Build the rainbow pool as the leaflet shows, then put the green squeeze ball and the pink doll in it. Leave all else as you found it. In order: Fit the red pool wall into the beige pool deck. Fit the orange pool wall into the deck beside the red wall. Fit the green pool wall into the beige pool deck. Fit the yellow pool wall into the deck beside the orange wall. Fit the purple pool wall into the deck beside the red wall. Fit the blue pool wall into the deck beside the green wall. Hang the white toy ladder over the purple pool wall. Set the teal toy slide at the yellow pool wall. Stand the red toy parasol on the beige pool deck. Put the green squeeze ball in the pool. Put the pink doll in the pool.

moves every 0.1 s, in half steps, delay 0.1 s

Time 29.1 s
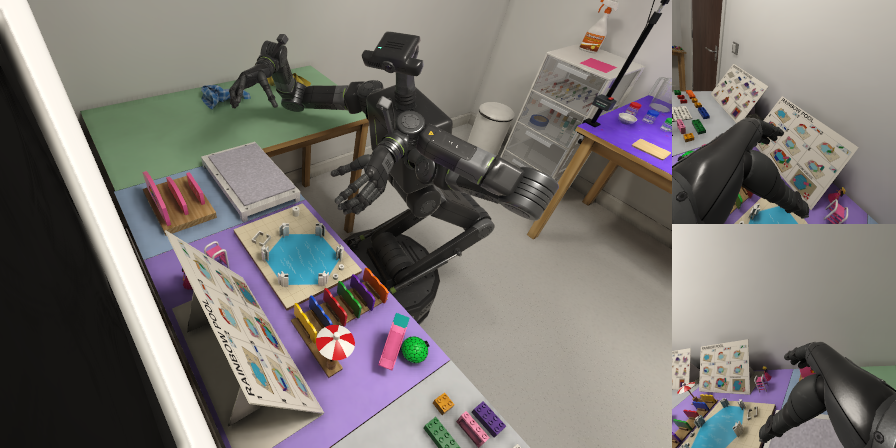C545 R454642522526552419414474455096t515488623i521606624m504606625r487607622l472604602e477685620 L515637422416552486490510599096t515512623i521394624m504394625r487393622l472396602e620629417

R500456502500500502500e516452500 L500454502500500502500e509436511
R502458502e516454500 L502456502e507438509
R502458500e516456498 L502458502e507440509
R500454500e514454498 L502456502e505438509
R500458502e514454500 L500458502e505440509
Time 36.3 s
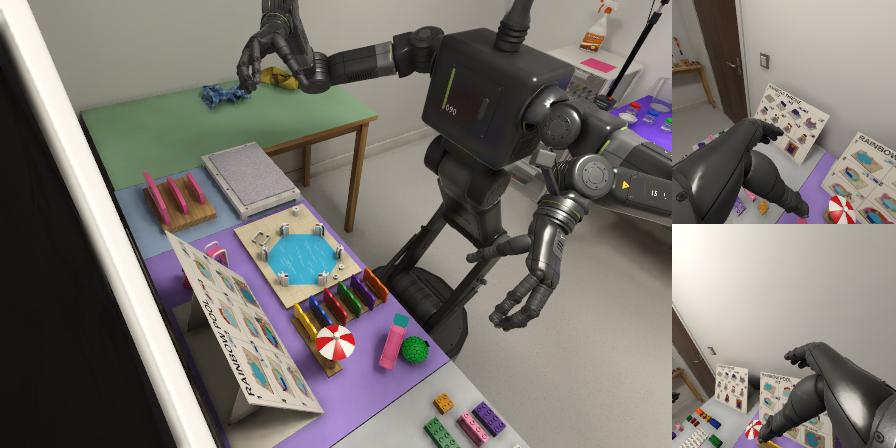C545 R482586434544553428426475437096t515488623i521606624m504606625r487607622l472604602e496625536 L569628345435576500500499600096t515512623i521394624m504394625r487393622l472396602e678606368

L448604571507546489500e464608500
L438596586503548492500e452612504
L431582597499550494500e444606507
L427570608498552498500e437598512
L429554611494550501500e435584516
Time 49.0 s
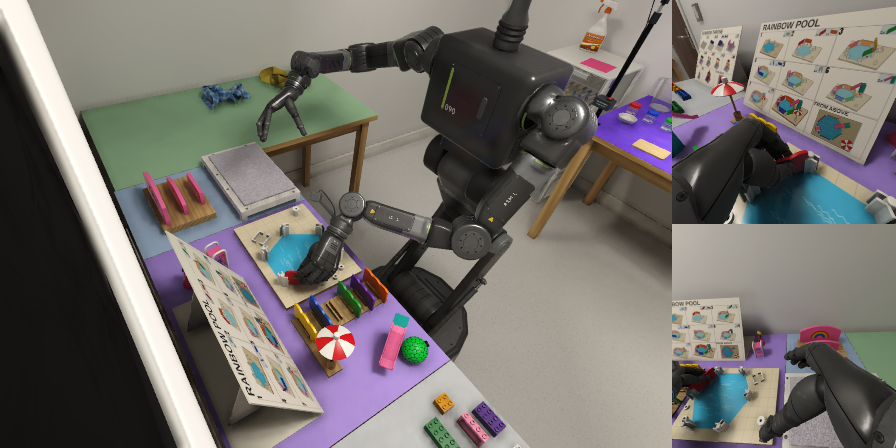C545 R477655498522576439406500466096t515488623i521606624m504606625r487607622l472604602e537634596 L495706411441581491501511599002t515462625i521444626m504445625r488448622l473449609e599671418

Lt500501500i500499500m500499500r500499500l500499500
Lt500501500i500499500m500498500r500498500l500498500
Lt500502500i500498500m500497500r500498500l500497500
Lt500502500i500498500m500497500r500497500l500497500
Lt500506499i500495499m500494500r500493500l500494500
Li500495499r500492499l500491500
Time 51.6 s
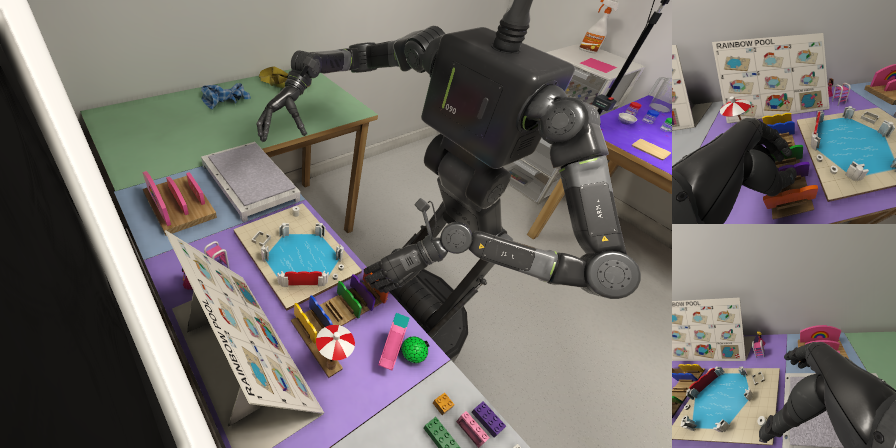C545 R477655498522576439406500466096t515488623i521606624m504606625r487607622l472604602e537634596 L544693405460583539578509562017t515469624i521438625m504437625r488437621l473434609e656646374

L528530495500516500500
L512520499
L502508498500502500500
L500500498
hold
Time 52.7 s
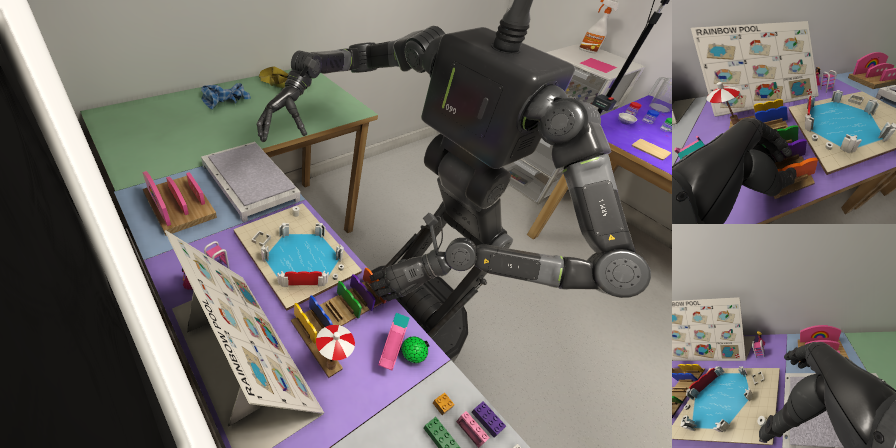C545 R477655498521576439406500466096t515488623i521606624m504606625r487607622l472604602e537634596 L545703409462583542582508557017t515469624i521438625m504437625r488437621l473434609e656651377

L492526515
L495512507
hold
hold
Lt500498500i500502500m500503500r500502500l500502500
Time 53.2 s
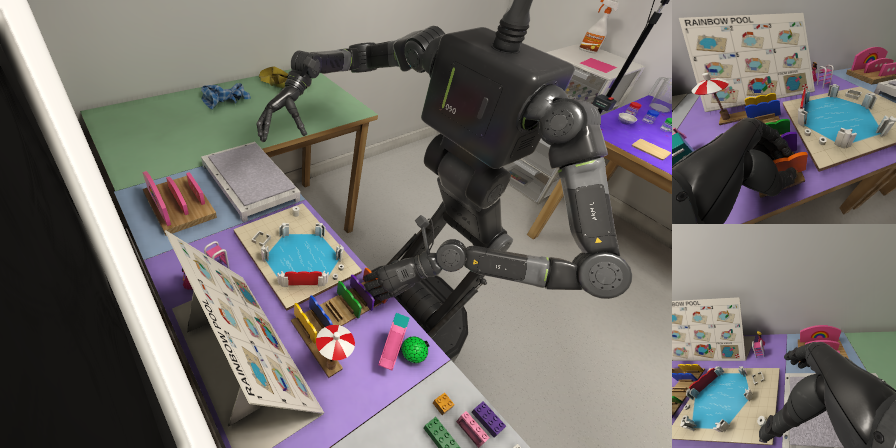C545 R477655498521576439406500466096t515488623i521606624m504606625r487607622l472604602e537634596 L544708412462583542582509557017t515469624i521438625m504437625r488437621l473434609e655654380

Lt500496500i500505500m500505500r500505500l500504500
Lm500505500
Lt500496500i500505500m500505500r500505500l500504500
Lt500496500i500505500m500505500r500505500l500504500
Li500505500m500505500r500505500l500504500
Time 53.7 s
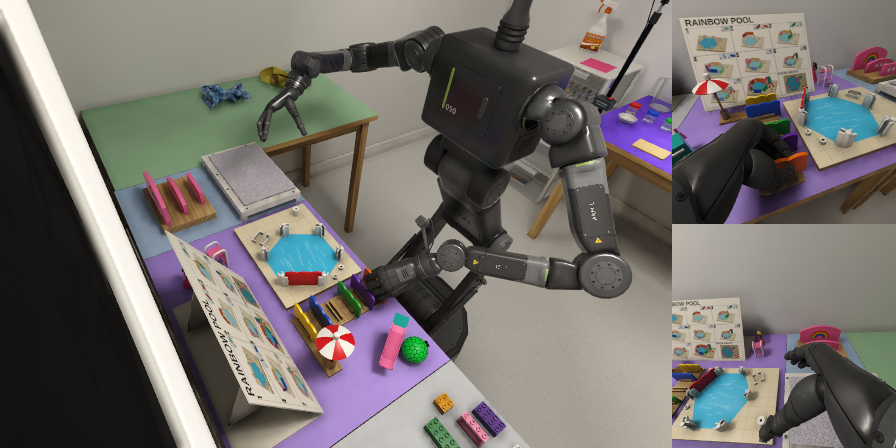C545 R477655498522576439406500466096t515488623i521606624m504606625r487607622l472604602e537634596 L544708412462583542582509557006t516464624i521444626m504444625r488443622l472440609e655654380

Lt499496500i500505500m500505500r500505500l500504500
Lt500498499i500501499m500501499r500506500l500507500
Lt500493497i499503498
Lt501492497r500501499
Lt501491498i500504499m500502499r500502499l500503500
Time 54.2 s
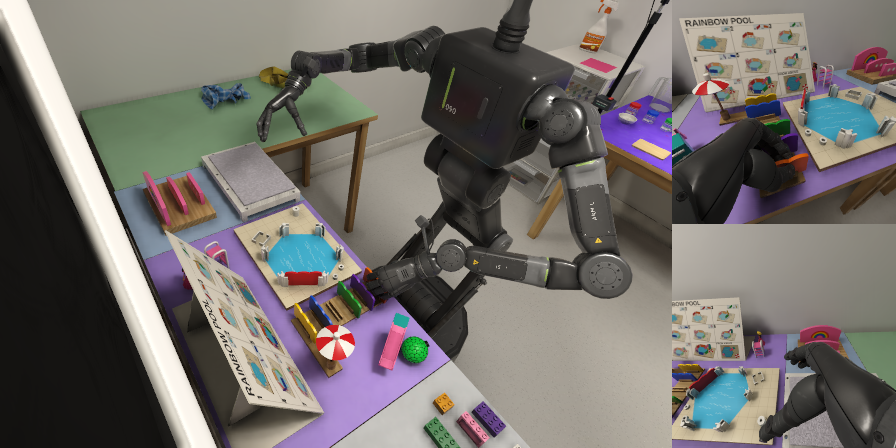C545 R477655498522576439406500466096t515488623i521606624m504606625r487607622l472604602e537634596 L544708412462583542582509557003t515464624i521446625m504446625r487447623l472447609e655654379

L498500498m500503499l501500500
L496496497i500504499l501501500
L498476496t500493498r501503499
L496452497
L482428500
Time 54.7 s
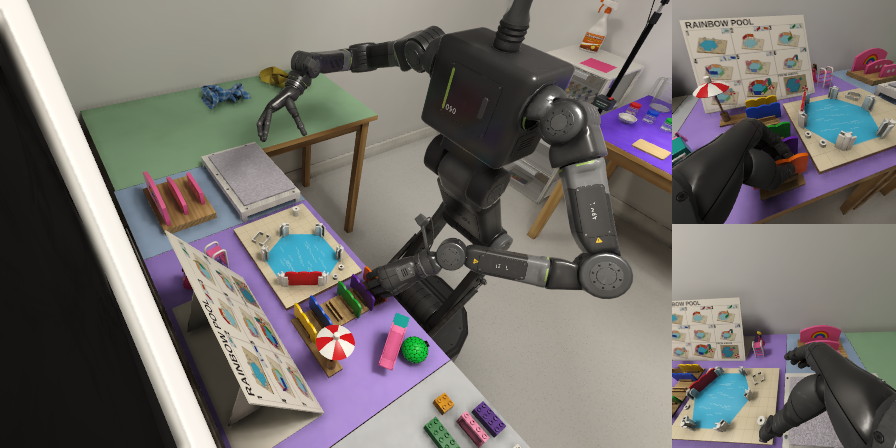C545 R477655498522576439406500466096t515488623i521606624m504606625r487607622l472604602e537634596 L543703411462583542582509557002t516463625i521446626m504447625r487448622l473448609e654652378

L466418504500502498500e460478473
L441424509498504498500e433488476
L417440514498504498500e410502489
L401458516498504498500e394510505
L395472517498504496500m500501500e389510514
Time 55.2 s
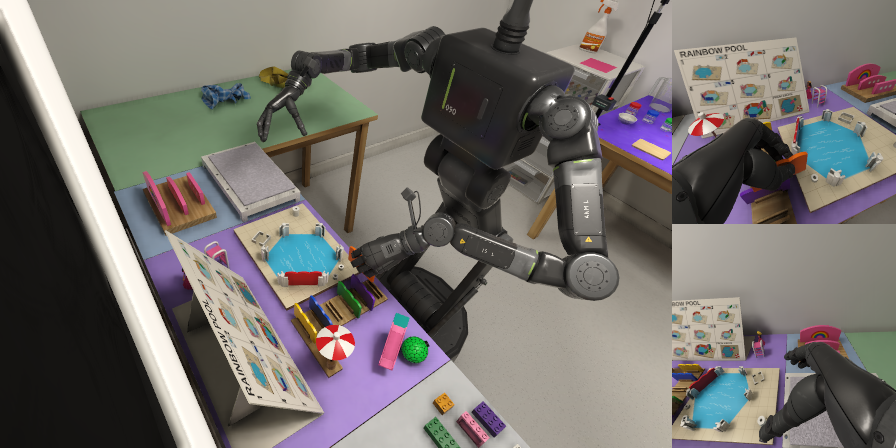C545 R477655498521576439406500466096t515488623i521606624m504606625r487607622l472604602e537634596 L526686414465584542584508554002t516463624i521446626m504447625r488449622l473448609e636651374

L395484517498502496500e390508520
L398492519496502497500e394504525
L398496519496504499500e397498531
L395498517496504499500e398492537
L397502517498502498500e402486542
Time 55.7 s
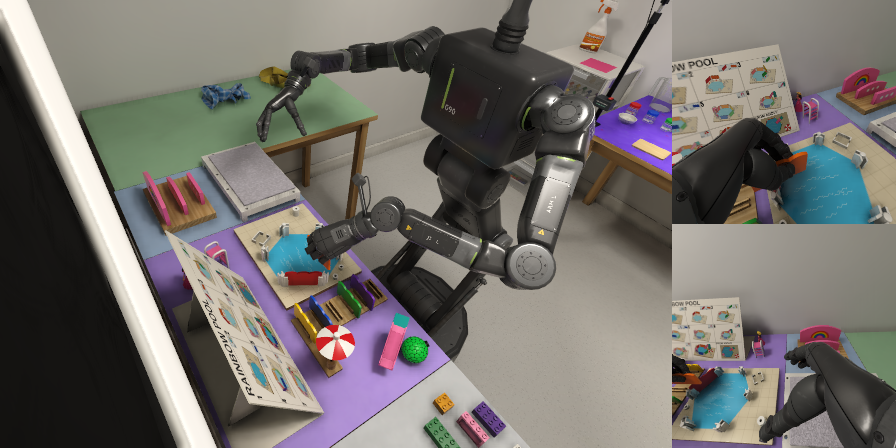C545 R477655498522576439406500466096t515488623i521606624m504606625r487607622l472604602e537635596 L498685419469586540586507551002t516463624i521446626m504447625r488449622l473448609e608651381

L397506517498502498500
L403512516496502499500
L415520514496502499500
L441524509
L466528504500500500500
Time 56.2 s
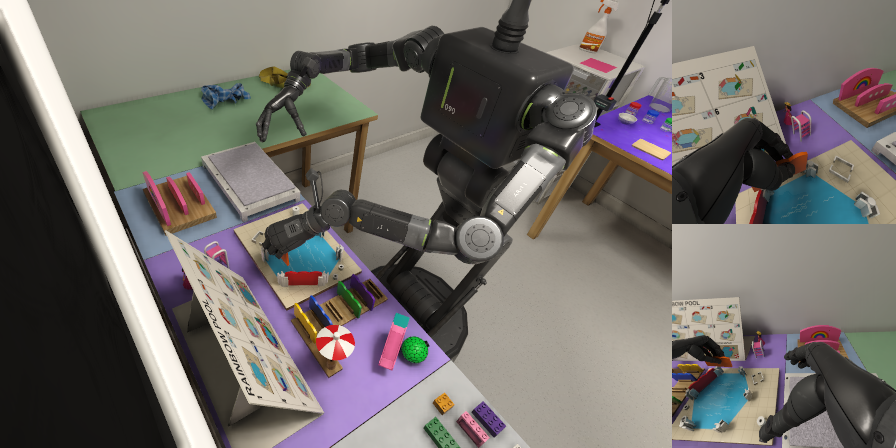C545 R476655498522576439406500467096t515488623i521606624m504606625r487607622l472604602e537634596 L475689424472588539587506549002t516463624i521446626m504447625r488449622l473448609e586646394

L490524499
L500516498
hold
hold
L502498500
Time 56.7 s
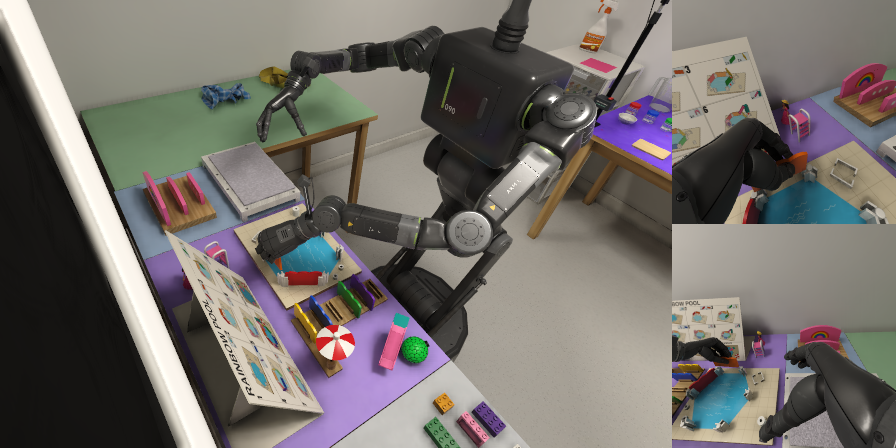C545 R477655498522576439406500466096t515488623i521606624m504606625r487607622l472604602e537634596 L473693424472588539587506549002t516463624i521446626m504447625r488449622l473448609e585647396

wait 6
L504496500
hold
hold
hold
L502504500498500502500
L502510502497500504500t499492498
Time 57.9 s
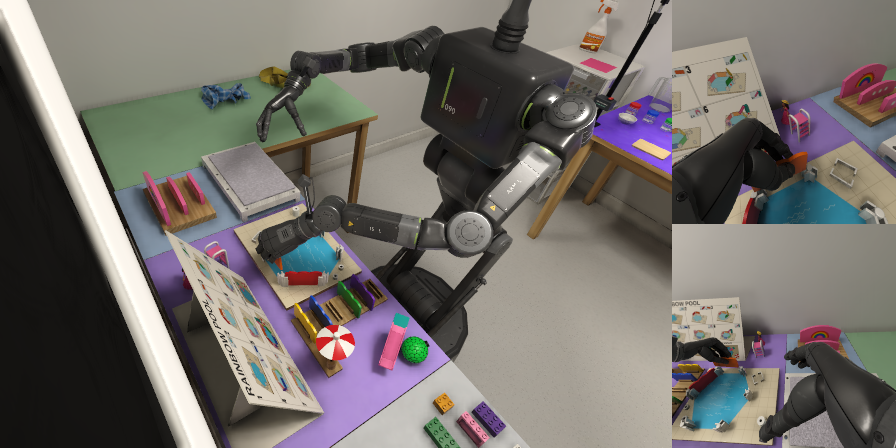C545 R477655498522576439406500466096t515488623i521606624m504606625r487607622l472604602e537634596 L473693424471588538587507549002t516463624i521446626m504447625r488449622l473448609e585647396

L502512504
L500508504
L500506502
L502508500502500502500
L503510496507500505500
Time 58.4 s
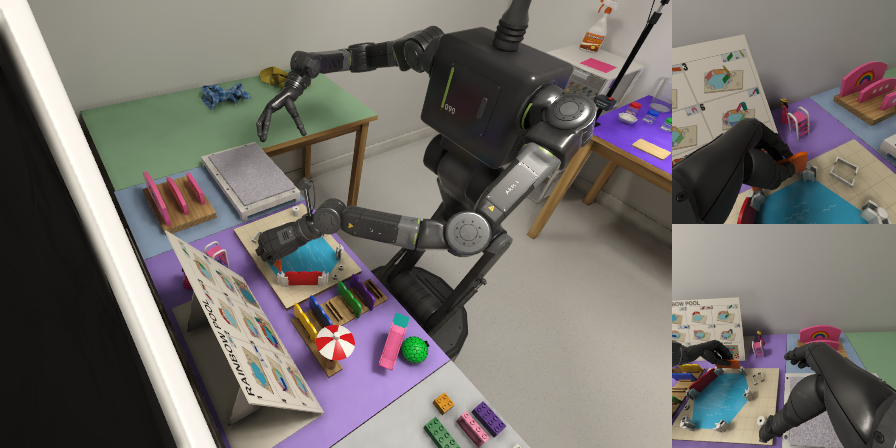C545 R477655498522576439406500466096t515488623i521606624m504606625r487607622l472604602e537634596 L473696424470588538587509549002t515463625i521445626m504447625r488449622l473448609e585649398

L505510493509500507500
L505510493509500507500
L505510495507500505500
hold
hold
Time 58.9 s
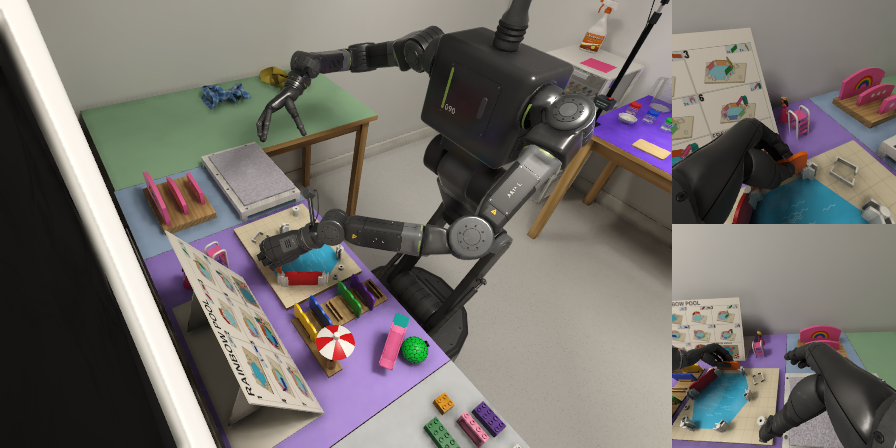C545 R477655498522576439406500466096t515488623i521606624m504606625r487607622l472604602e537634596 L473699423466584543586509549002t515463625i521445626m504447625r488449622l473448609e588651398

L502498498
hold
hold
hold
L502506500502500502500
L504516498504500503500
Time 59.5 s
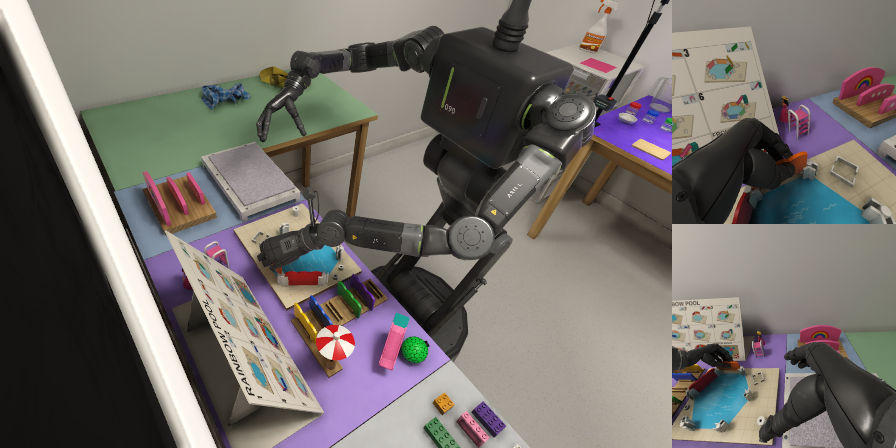C545 R477655498522576439406500466096t515488623i521606624m504606625r487607622l472604602e537634596 L473700423466583544586510550002t515463625i521445626m504447626r488449622l473448609e588651398

L504526498
L502528498
L502524502
L502518500t499494498i500504499m501500500
Lt500498500i500501500m501500500r500501500
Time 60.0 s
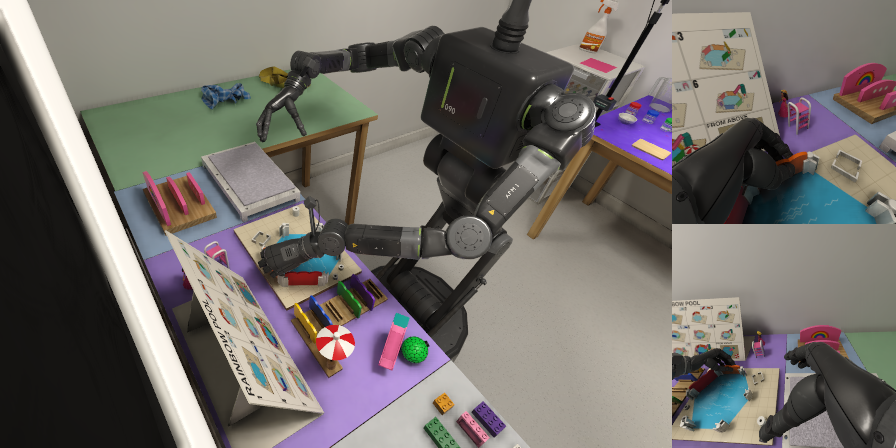C545 R477655498522576439406500466096t515488623i521606624m504606625r487607622l472604602e537634596 L473706423465582545586510550002t516463625i521445626m504447626r488449622l473448609e588653400

Lt500501500i500499500m500499500r500499500l500499500
Lt500501500i500499500m499499500r500498500l500498500
Lt500502500i500498500m499498500r500497500l500497500
Lt500502500i500497500m500497500r500497500l500497500
L502498500t500505500i500494500m500493500r500493500l500494500
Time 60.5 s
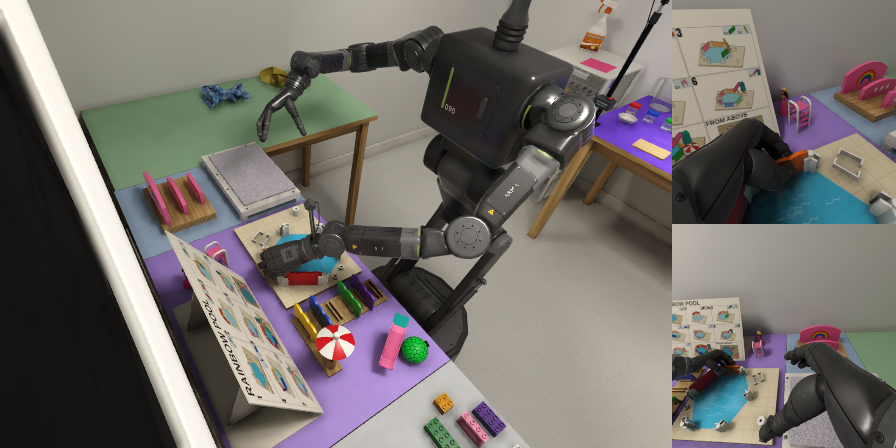C545 R477655498522576439406500466096t515488623i521606624m504606625r487607622l472604602e537634596 L473707423465582545586510550007t516466625i521443626m503444626r488446622l473446609e588653400

Li500494500m500493500r500492500l500491500
Lr500492500l500491500
hold
Ll500497500
hold
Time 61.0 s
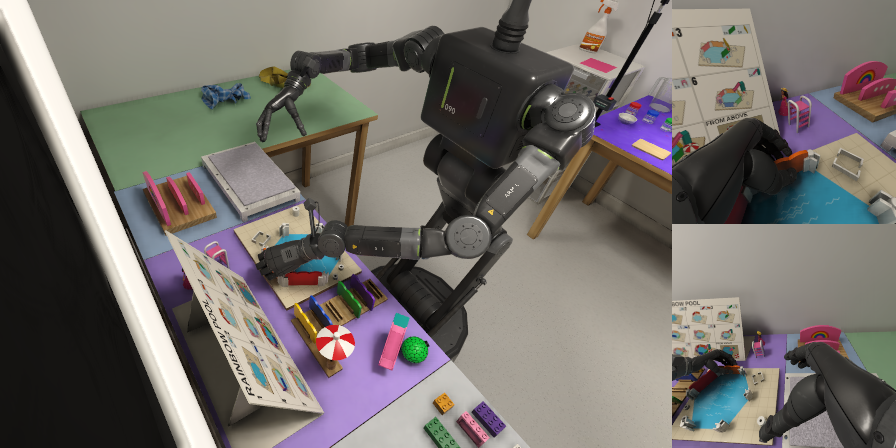C545 R477655498522576439406500466096t515488623i521606624m504606625r487607622l472604602e537634596 L473707423465582545586510550018t516470625i521437626m503437626r488437622l473435609e588653400

R503498496t500502501i500498501m500497500r500497500l500498501 L502494500t499500500
R513498478t500508501i500492501m500492500r500492500l500494503 L502474500m501500500e500490486
R523496457500498502500t500511501i500489501m500488500r500488500l500492504 L504452498i500500499
R536496431500496502500t500512500i500487500m500488500r500488500 L511430491500498500500
R544498414500494502500t500512500i500489500m500488500r500488500l500496502 L522420481502498500500
R547498406500492504500t500513500i500488500m500488500r500488500l501493503 L544424462504494500500
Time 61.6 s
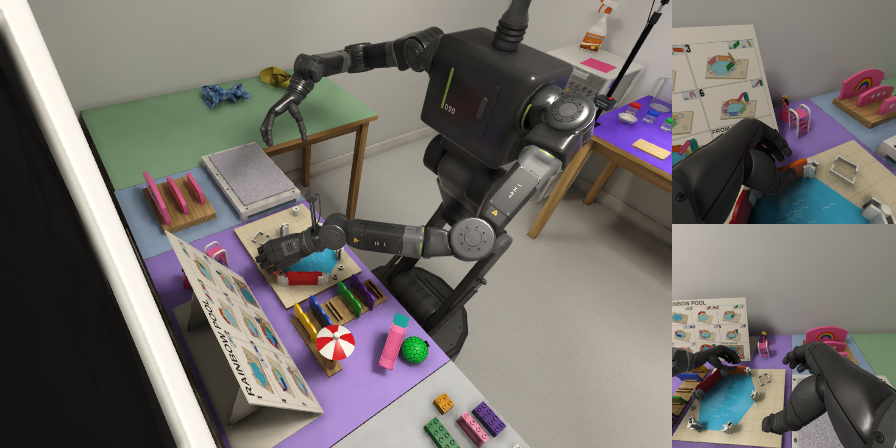C545 R482655487522577440406499465077t515501624i521592625m504593625r488593622l472596606e530635591 L475696422465582544586510551018t515470625i521437625m504437626r488437622l473435609e591651394

R548498401500492504500t500514500i500488500m500488500r500488500l501488503 L564438450504492500500
R550496401500494504500t500513500i500488500m500488500r500488500l500484502 L574450443504490500500e569492439
R550496401500494502500t500511500i500488500m500488500r500488500l500487500 L575452438506490499500
R549496403500492502500t500509500i500488500m500488500r500488500l500490500 L577458440506490499500
R550498401500492504500t500509500i500488500m500488500r500488500l500489500 L579458438506490499500
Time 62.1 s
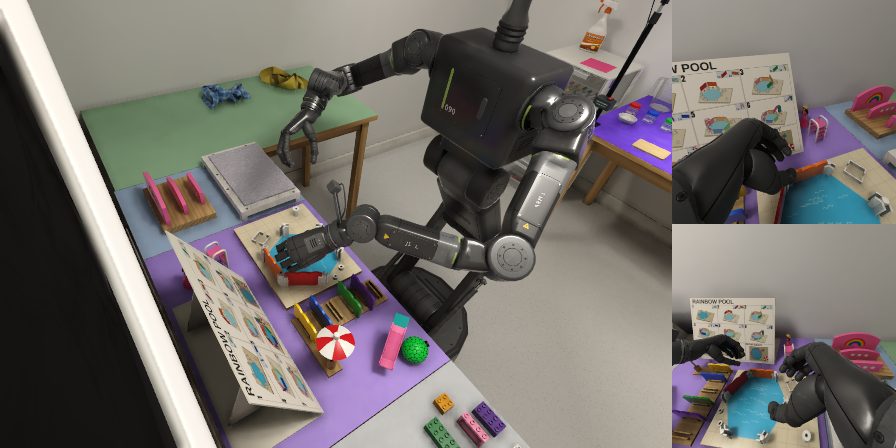C545 R494655462524578442409497459040t515519624i521573626m504574625r488574622l473578609e521651568 L491681408461581544581507558018t515470625i521437625m504437626r488437622l473435609e609649379

R549500403500494504500t500509500i500494500m500495500r500495500l500488500 L577458438504490500500
R549500403500494504500t500508500i500495500m500495500r500495500l500496500 L577458438504490500500
R549504405500492504500t500503500m500496500r500497500l500496500 L577460440506490499500e580466460
R549510405500492502500t500500499m500499500 L579460440506490499500
R549516405498494502500t501508498i500495499m500497499 L579458438504490500500
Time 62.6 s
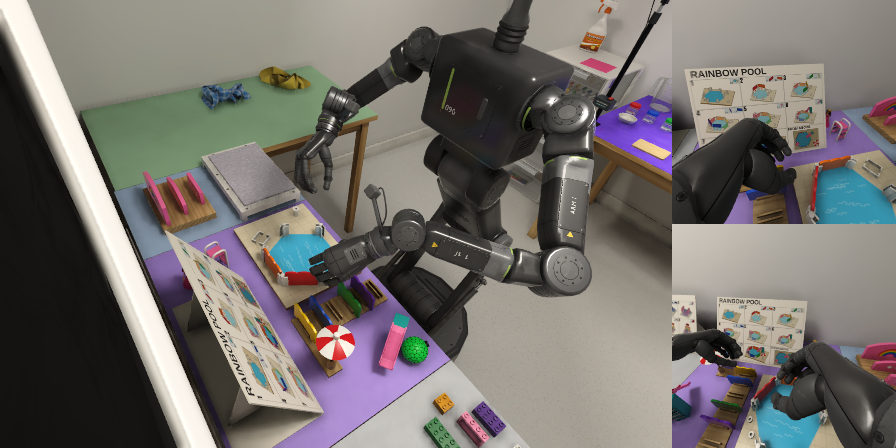C545 R507656436526579444412495452019t515529624i521563626m504564626r488564622l472567609e519660541 L511671392457579544575505566018t515470625i521437625m504437626r488437622l473435609e630642369

R549524407499494504500t500501500i500499500m500499500 L579460440504490500500
R546534414500494504500t500504499i500497499m500498499 L575458440506490499500
R542546418500494502500t501510497i500495498m500496499 L575458440506490499500
R537562425498494502500t500498501i500502500m500501500 L574460443504492500500
R532574436498496502500m500501501 L566464450504492500500
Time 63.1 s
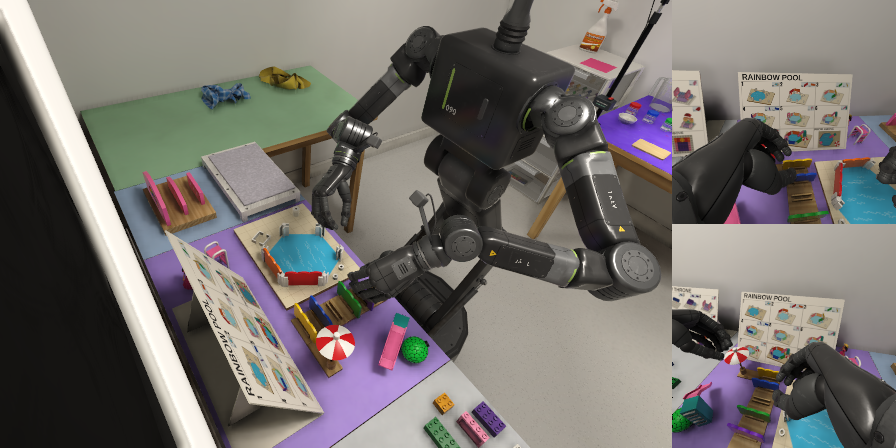C545 R518666412527580446415493447007t516537622i521558624m504561624r488563622l472566609e526666521 L531660375453577543568501573018t515470625i521437625m504437626r488437622l473435609e651629364

R526584450500496502500t499493502 L550472462502494500500
R522592463e533518486 L533480476502496500500
R513594478e528518499 L517488490
R505584489498500500500
R501568496
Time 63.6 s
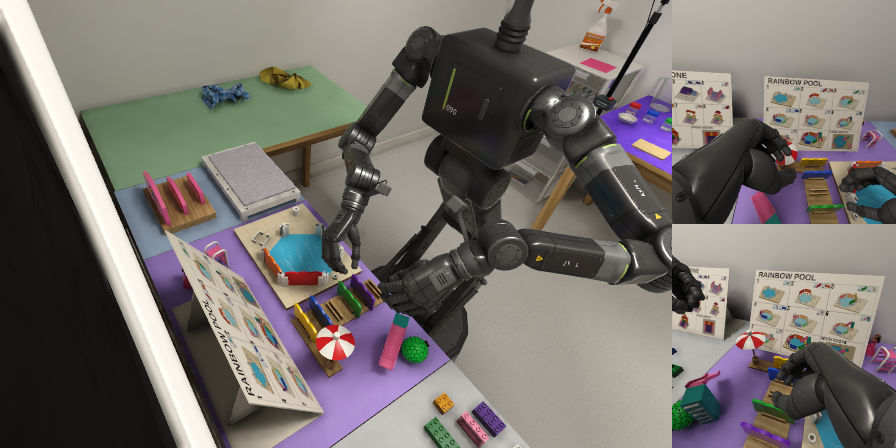C545 R524689401528580447417492445017t515531624i521563625m504563626r488563622l472566609e534671518 L541655368451576542565500576018t515470625i521437625m504437626r488437622l473435609e660623363

R500550500
R500528502
R500510502
R500498502 L500498502
hold
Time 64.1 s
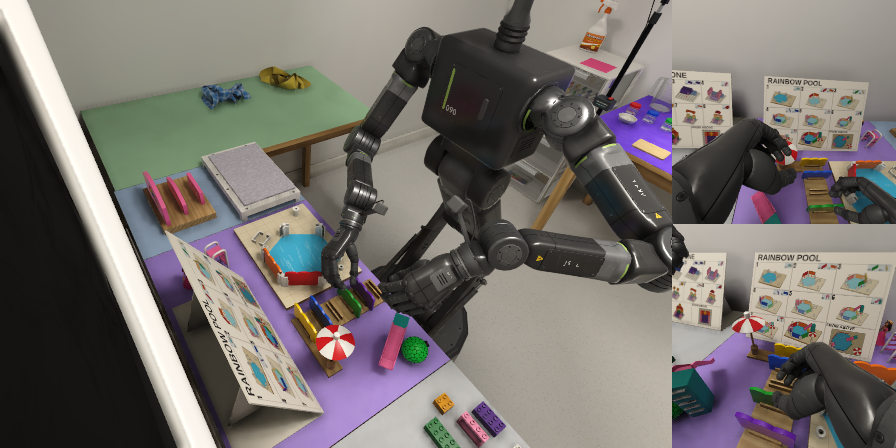C545 R525698400528580446417492445017t515531624i521563625m504563626r488563622l472566609e537672518 L541655368451576542566500576018t515470625i521437625m504437626r488437622l473435609e660623363

hold
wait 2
R499498506 L499498504
L497498506
R499498504
hold
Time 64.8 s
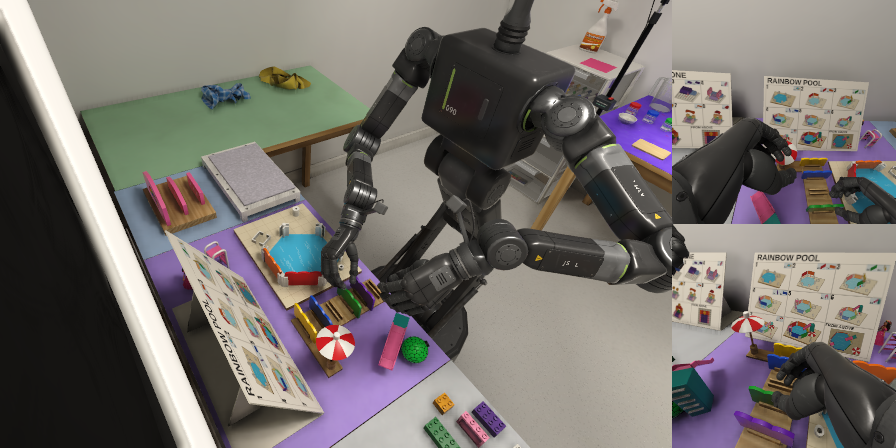C545 R524698401528580446417492445017t515531624i521563625m504563626r488563622l472566609e537672519 L541655368451576542566500576018t515470625i521437625m504437626r488437622l473435609e659623363

hold
R507510495500498500500
R515524488
R518534484
R518536482
